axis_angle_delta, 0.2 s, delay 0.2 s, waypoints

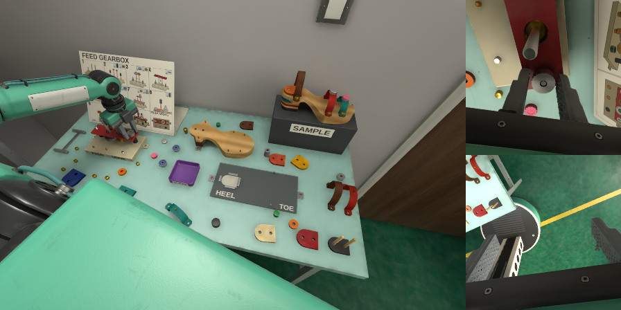R 495 -412 522, 0 0 -100, 0 -100 0, 110. L 445 640 75, 0 1 -100, 100 -9 0, 32. Base. Head 27 52. Camera 121 35 659, 55 28 -79, 46 -89 0

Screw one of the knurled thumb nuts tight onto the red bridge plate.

right position: 0.0 -0.1 0.0; rotation: 0.52 -0.85 -0.02 0.1
left position: 0.0 0.0 0.0; rotation: 0.00 -0.01 1.00 51.5
base: 0.0 0.0 0.0
head: -0.9 0.0
